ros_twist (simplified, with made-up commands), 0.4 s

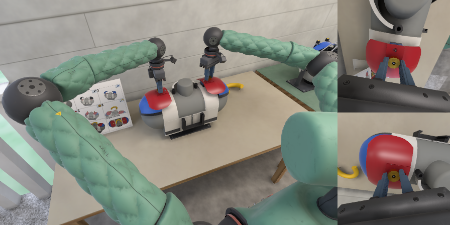R 775 -132 295, 0 0 -100, -38 93 0, 27. L 773 144 297, 0 1 -100, -100 7 0, 27. Base. Camera 26 316 827, 71 -20 -67, -32 -95 -6

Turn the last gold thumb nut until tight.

right_twist: {linear: {x: 0.000, y: 0.000, z: 0.000}, angular: {x: 0.00, y: 0.00, z: -2.00}}
right_gripper: {position: 0.000}
left_twist: {linear: {x: 0.000, y: 0.001, z: 0.000}, angular: {x: -0.01, y: 0.02, z: -2.01}}
left_gripper: {position: 0.000}
cmd_vel: {linear: {x: 0.000, y: 0.000}, angular: {z: 0.000}}
